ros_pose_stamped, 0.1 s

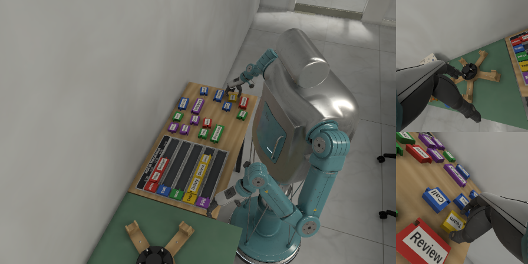R 19 -635 37, 0 0 -100, 90 -44 0, 35, tips 16 13 124, 16 81 126, 7 44 74. L 402 237 323, 0 0 -100, -100 0 0, 96, tips 15 12 123, 21 -106 124, 4 -106 125. Base. Camera 655 804 1450, -18 -64 -75, -96 29 -2
right_pose: {position: {x: 0.0191, y: -0.6355, z: 0.0374}, orientation: {x: -0.849, y: -0.529, z: 0.000, w: 0.000}}
right_gripper: {position: 0.0347}
right_thumb: {thumb_x: 0.0156, thumb_y: 0.0128, thumb_z: 0.1244}
right_index: {index_x: 0.0155, index_y: 0.0813, index_z: 0.1255}
right_middle: {middle_x: 0.0065, middle_y: 0.0438, middle_z: 0.0738}
left_pose: {position: {x: 0.4020, y: 0.2370, z: 0.3227}, orientation: {x: -0.707, y: 0.707, z: 0.000, w: 0.000}}
left_gripper: {position: 0.0960}
left_thumb: {thumb_x: 0.0152, thumb_y: 0.0120, thumb_z: 0.1231}
left_index: {index_x: 0.0212, index_y: -0.1057, index_z: 0.1242}
left_middle: {middle_x: 0.0041, middle_y: -0.1062, middle_z: 0.1253}
base: {forward: 0.0000, left: 0.0000, turn_left: 0.000}

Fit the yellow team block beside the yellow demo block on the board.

right_pose: {position: {x: 0.0191, y: -0.6355, z: 0.0284}, orientation: {x: -0.849, y: -0.529, z: 0.001, w: -0.001}}
right_gripper: {position: 0.0342}
right_thumb: {thumb_x: 0.0157, thumb_y: 0.0124, thumb_z: 0.1243}
right_index: {index_x: 0.0155, index_y: 0.0811, index_z: 0.1255}
right_middle: {middle_x: 0.0065, middle_y: 0.0435, middle_z: 0.0730}
base: {forward: 0.0002, left: -0.0001, turn_left: 0.001}
